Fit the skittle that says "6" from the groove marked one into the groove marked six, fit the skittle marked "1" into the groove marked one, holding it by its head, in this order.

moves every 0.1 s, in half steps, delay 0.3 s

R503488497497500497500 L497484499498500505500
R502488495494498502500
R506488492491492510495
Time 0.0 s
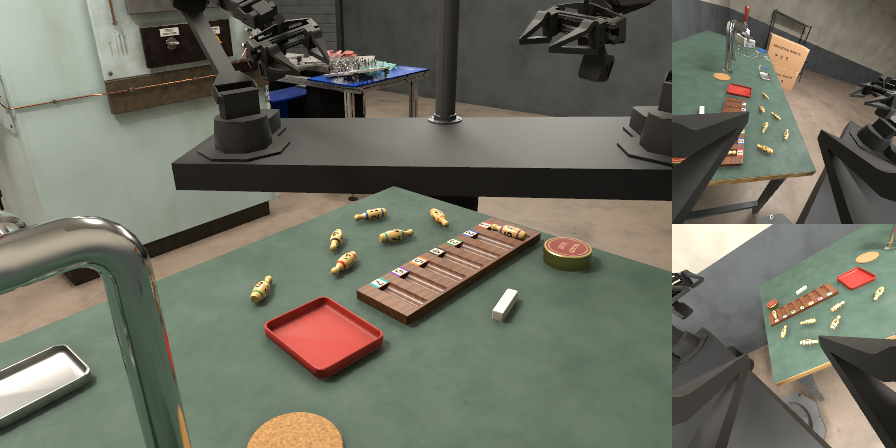C524 R491536505558549435424506436066 L582529472414531459453484587066

R511490488484484520500
R520490485477476531496
R531488474469468538500
R541490467463460546496
R552492461460456550500
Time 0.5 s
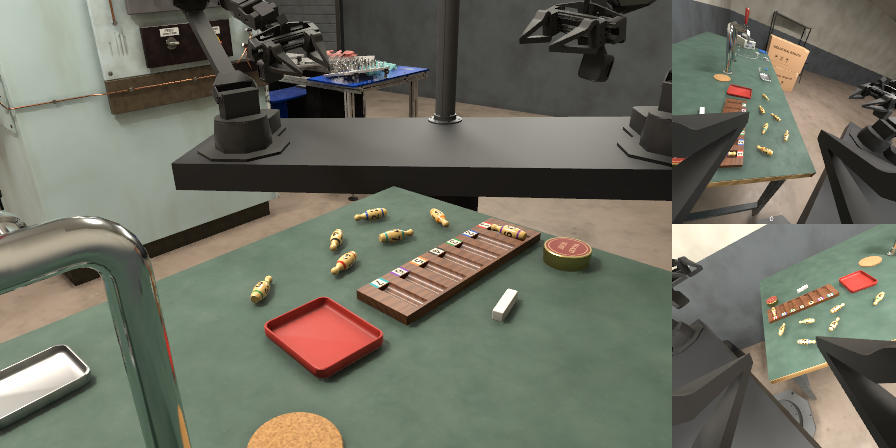C524 R492537504557552437428494430057 L582528472414531459453484587066

R557496455458454550496
R562498451458452550500
R566502446460452550496
R571504442460452550500
R573508441462450549495
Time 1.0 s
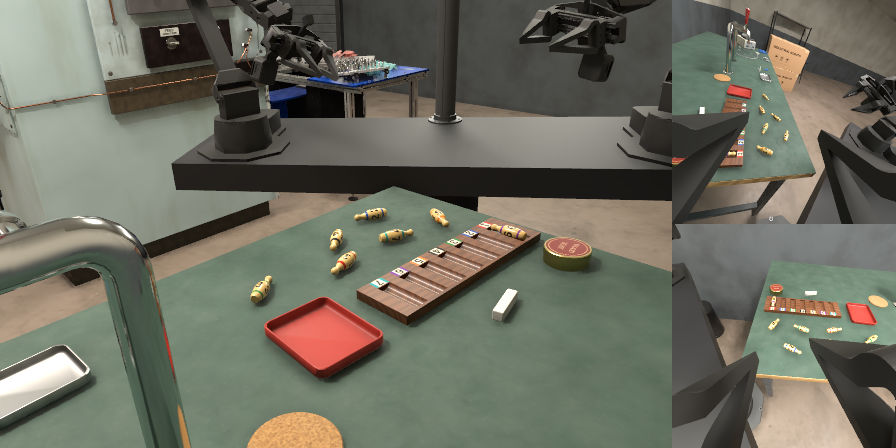C524 R500540497555559441462454420049 L582528472414531459453483587066

R573510441462448551500
R572512439464448550496
R576514438464448550500
R579514435464446550496
R584514435464444548500
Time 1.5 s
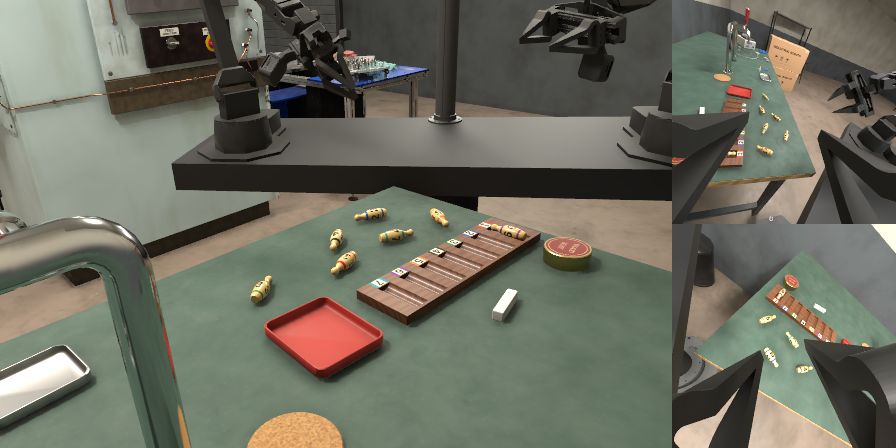C524 R512546486551566445512431429036 L582528472414531459453483587066

R584514435466444548497
R585514435465444546500
R587514434467442545500
R587514432467442545500
R587514432469442545500
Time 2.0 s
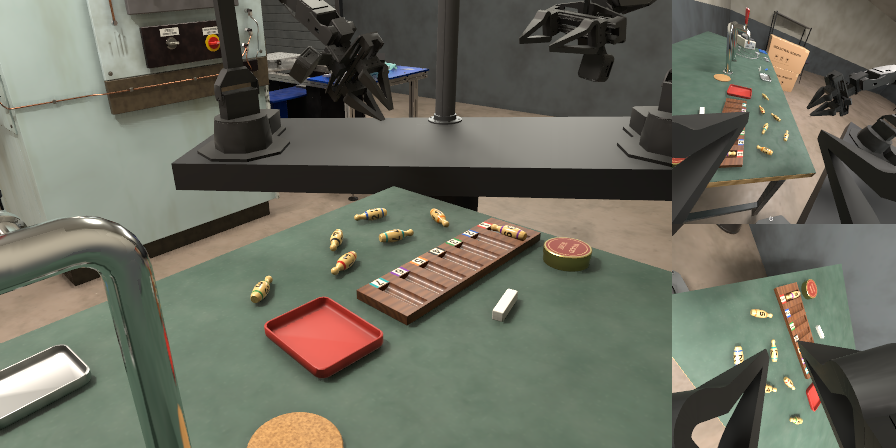C524 R526553474546573449561432459029 L582528472414531459453483587066

R587516432469442545500
R585516433469440545500
R584518431471440544500
R582518432471440544500
R581518434473440543500
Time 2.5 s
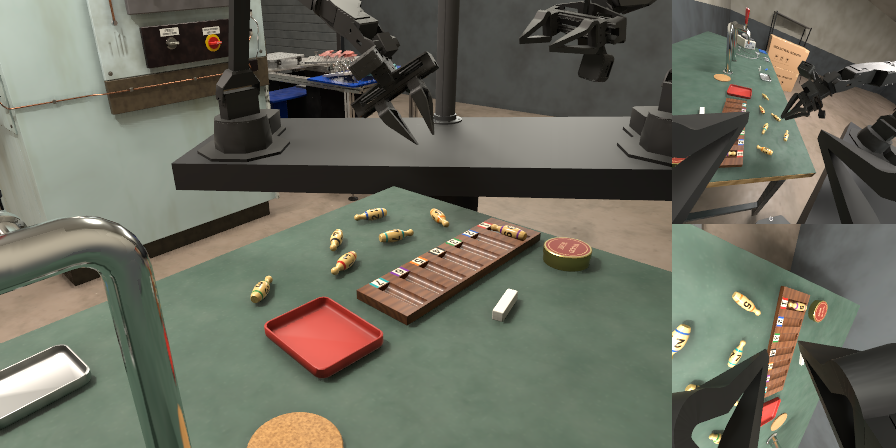C524 R542561460539579453591459507029 L582528472414531459453483587066

R582520436473438543500
R579520441476438540500
R574522443477442538500
R564520453481450530500
R554518460483460525500
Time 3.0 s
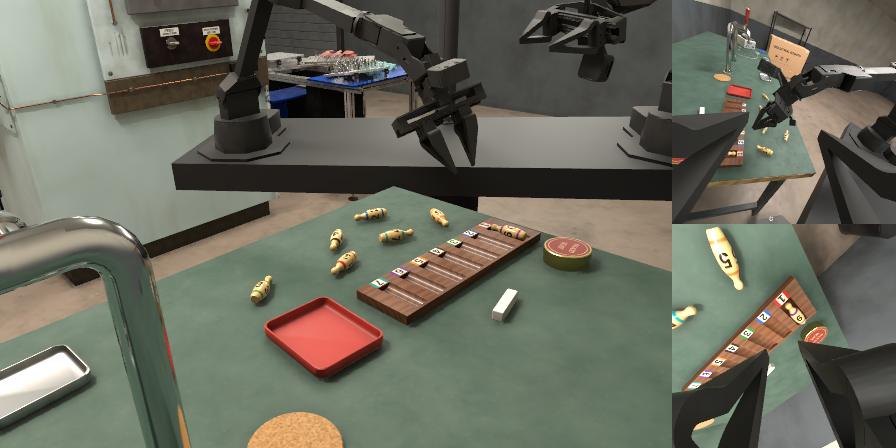C524 R555570448533583455588491547029 L582528472414531459453483587066

R543512472486470515500
R536506481490482508500
R530498488492490501500
R525490492
R521486495
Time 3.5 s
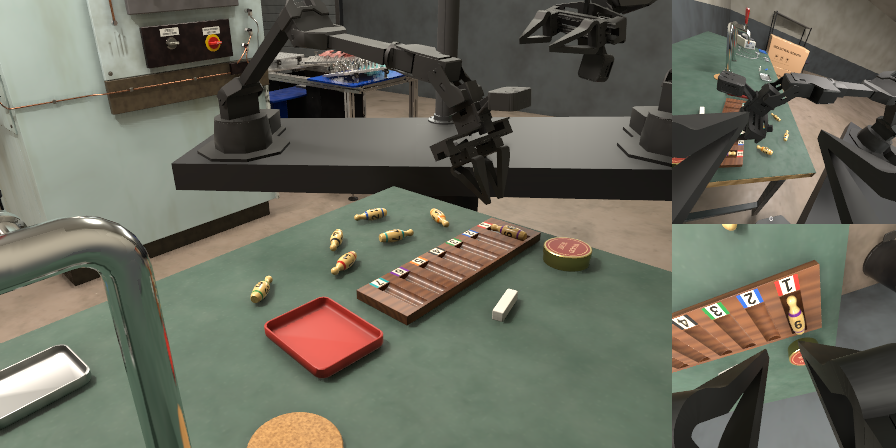C524 R563579440528586457572511569029 L582528472414531459453483587066

R516482497
R514480497
R514476497
hold
hold
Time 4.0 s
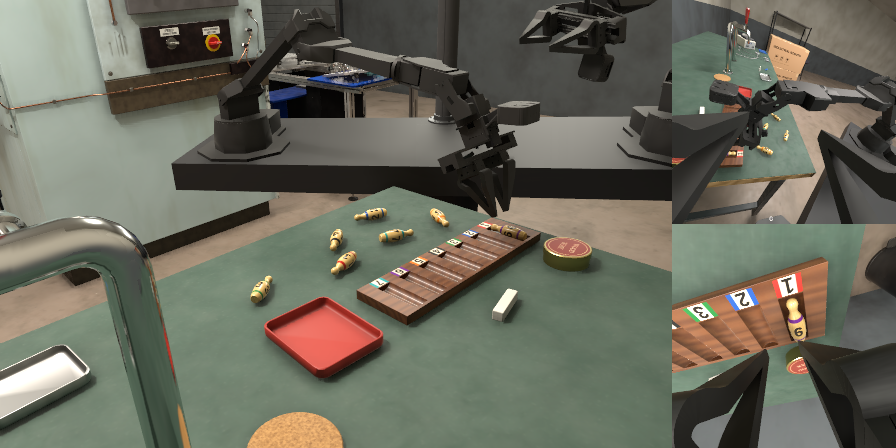C524 R564583440528586457571512570029 L582528472414531459453483587066

hold
R513476500
R520478502
R531482504498500494503
R541490507
R545498508
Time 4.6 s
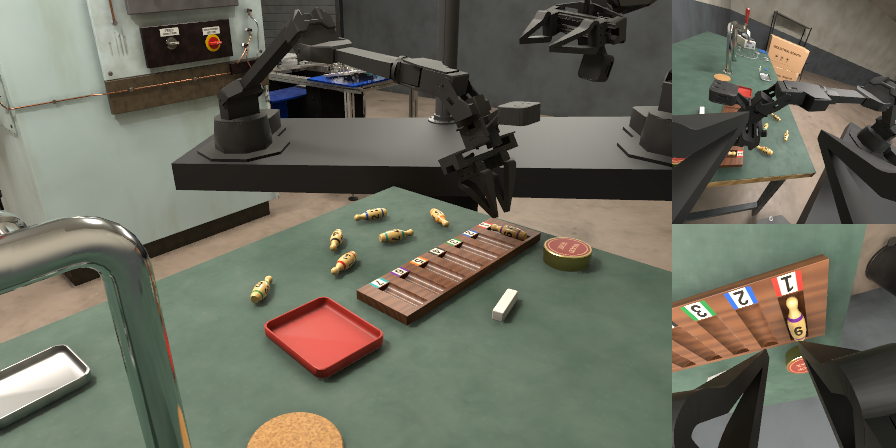C524 R564584439528586457570512570029 L582528472414531459453483587066

R540502505
R532500500494498494500
R523492494
R516488492
R516478492495500491500
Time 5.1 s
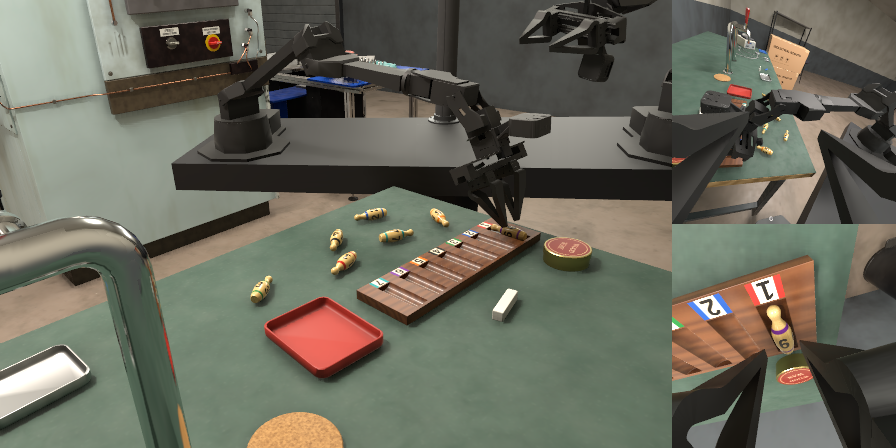C524 R570589441528586458570512570032 L582528472414531459453483587066

R515474495
R513474495
hold
hold
hold
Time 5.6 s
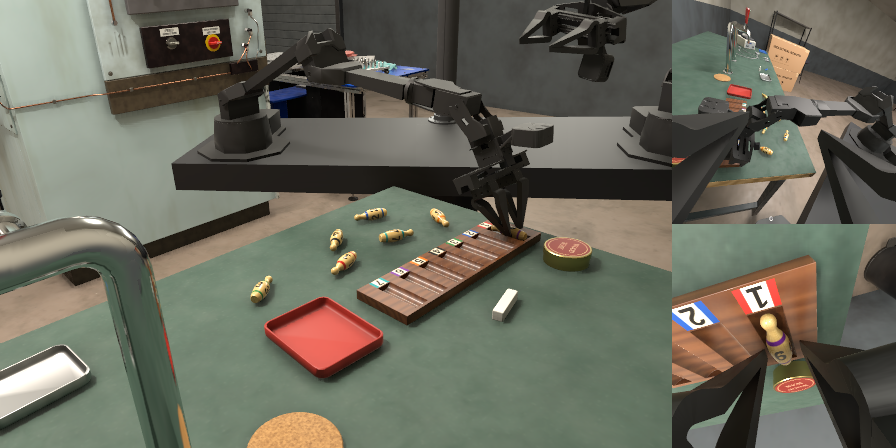C524 R571591440529586457570511570032 L582528472414531459453483587066

R509476495496500495496
hold
R509476495496500495496
hold
R508474497496500495496
hold
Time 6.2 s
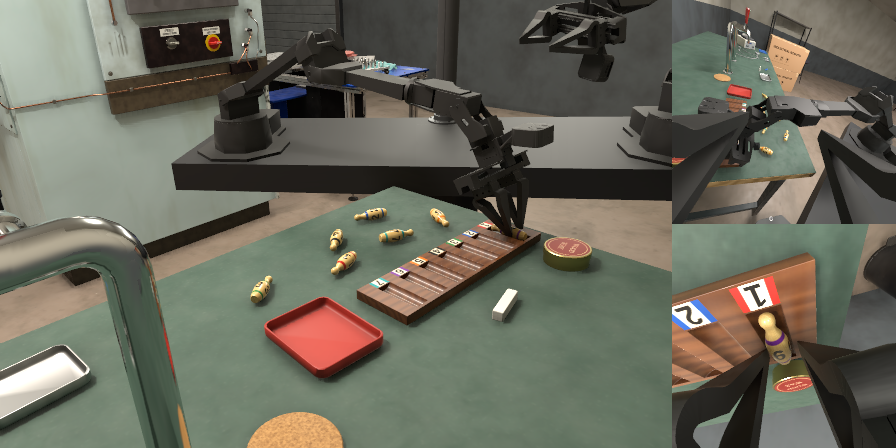C524 R571591440529585457570511570024 L582528472414531459453483587066

R508476497497500497496
hold
hold
hold
R509474497496500495496
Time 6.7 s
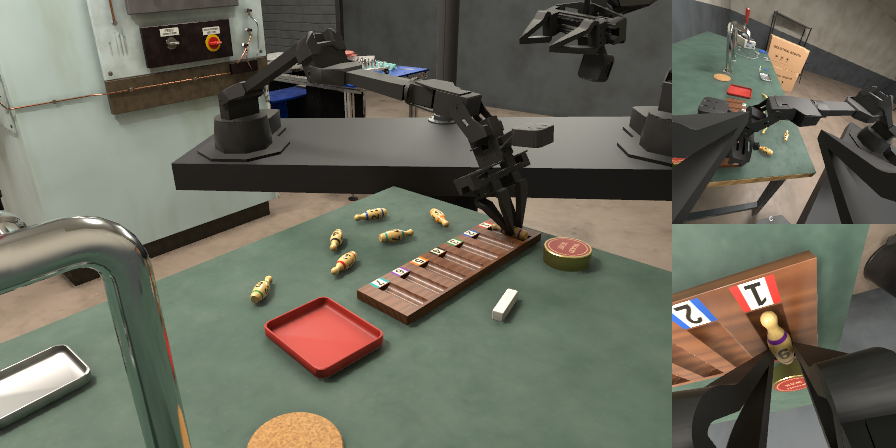C524 R571591440529585457570511570019 L582528472414531459453483587066

hold
R509474497496500495505
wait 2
R511444494495500491500
R510416492492500490500
R504396486
R492378477
R472374457
R449376431488502489500
R421384405484504491500
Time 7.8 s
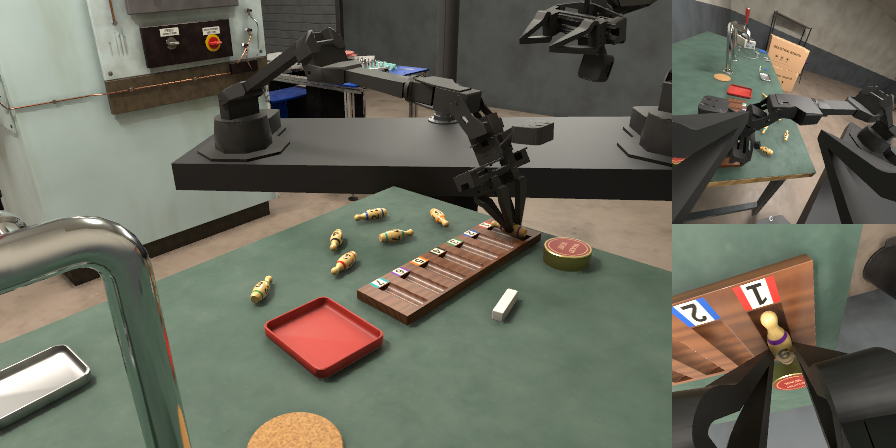C524 R570589441529586458570511571019 L582528472414531459453483587066

R400394386482506491500
R389410379481506494500
R387424380481504494500
R393450386484504495500
R403476396486502496500
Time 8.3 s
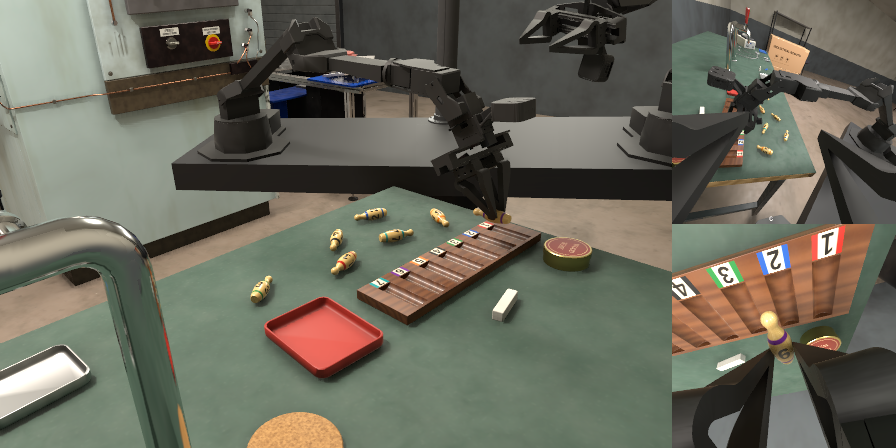C524 R553578424529583453571515569019 L582528472414531459453483587066

R421488411486502496500
R438502430488502496500
R458504451490502497500
R476502466
R488500479
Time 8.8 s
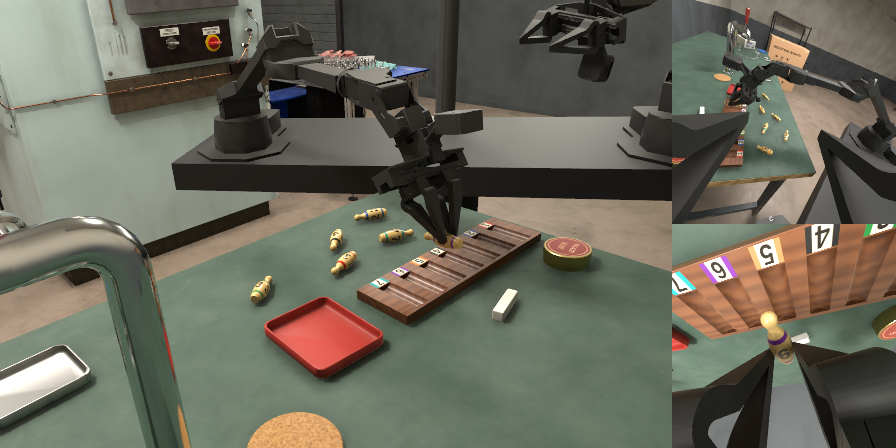C524 R536581408527581448572519567019 L582528472414531459453483587066

R497492484
R500484487
R499486492
hold
hold
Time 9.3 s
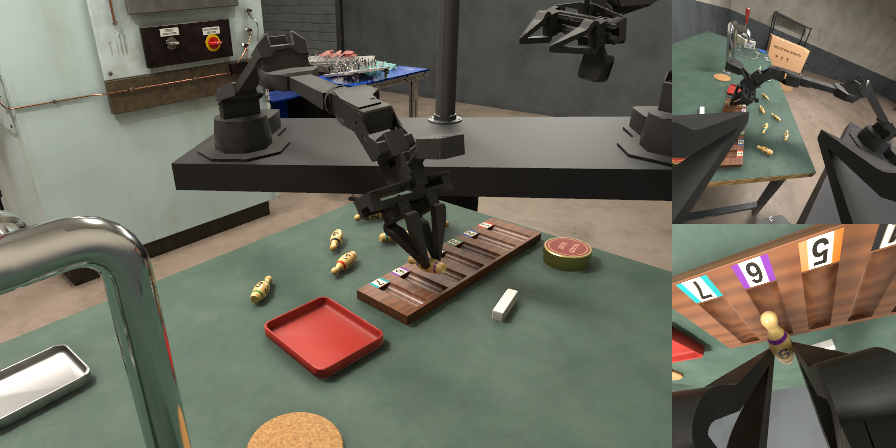C524 R533585405527580447572520567019 L582528472414531459453483587066

hold
R500476494
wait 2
R501458489492500496500
R499448485489500493500
R498474488492500496500
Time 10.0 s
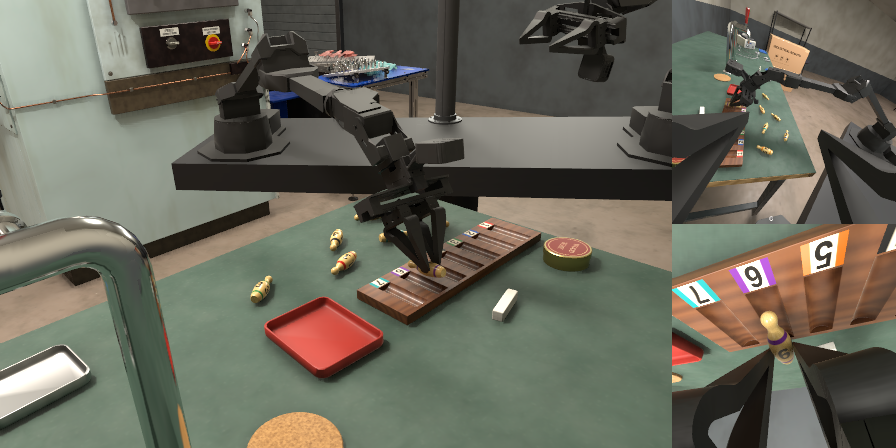C524 R533587405527580447572520567019 L582528472414531459453483587066

R497500491495500498500
R495502491
R494502494497500499500
R494496494
hold
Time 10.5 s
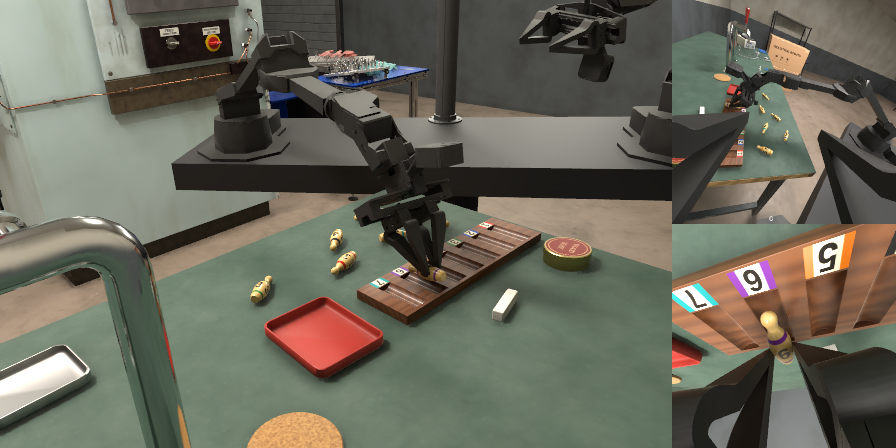C524 R533589405528580446572520567019 L582528472414531459453483587066

hold
hold
R496480493496502499510
hold
hold
R499476492497500497500
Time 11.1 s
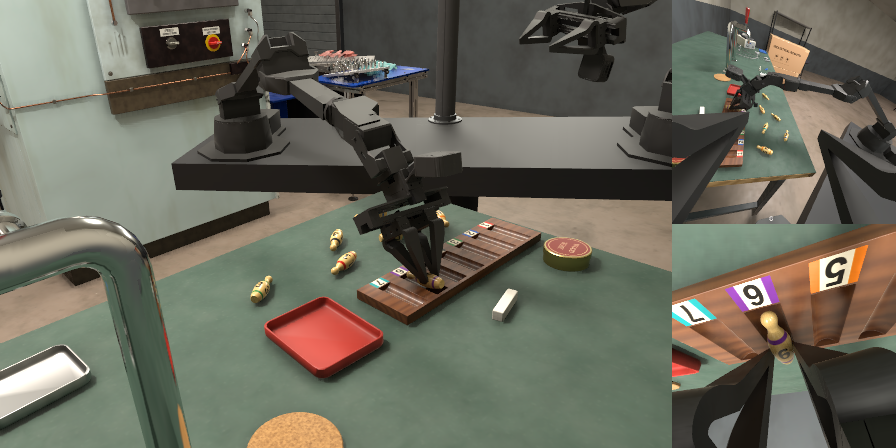C524 R532591405527580447571520567019 L582528472414531459453484587066

hold
hold
hold
hold
hold
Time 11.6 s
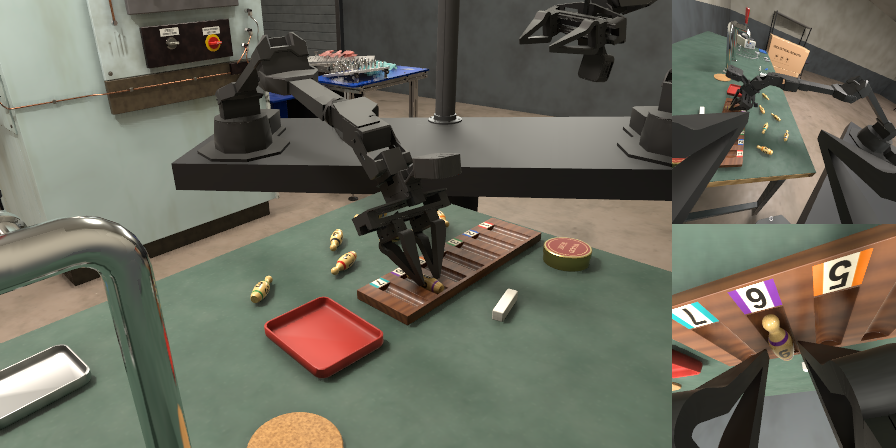C524 R532591405527580447572520567029 L582528472414531459453484587066

hold
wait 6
R502438489492500496500
R504404486489500493500
R501390489
R497378491489502493500
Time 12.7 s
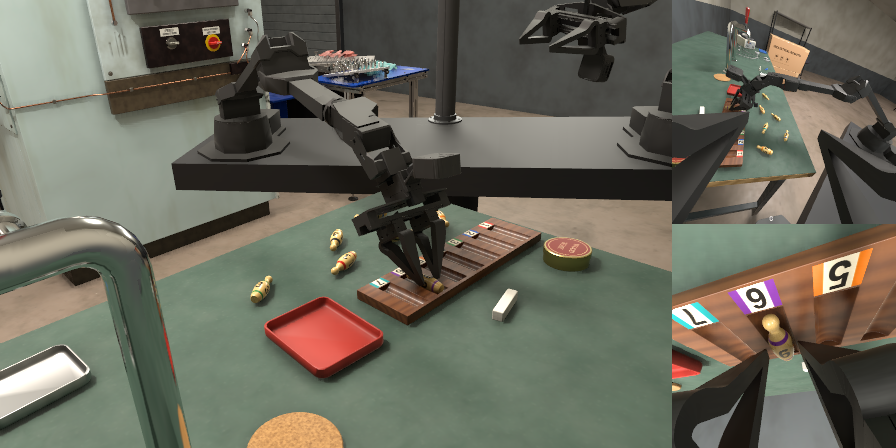C524 R532591405527581447572520567029 L582528472414531459453484587066

R482372498488514489500
R464384506491528486500
R452396514493546479500
R447408518494556477500
R444424521495562474500
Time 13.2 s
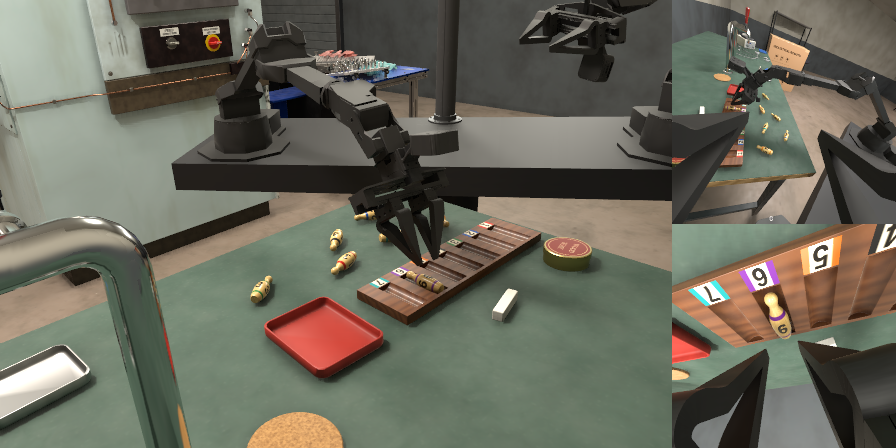C524 R530582406526580446576518562029 L582528472414531459453484587066

R443438524496564476500
R441446526498566475500
R441452526499566477500
R446454527499566477500
R448460526499566477500
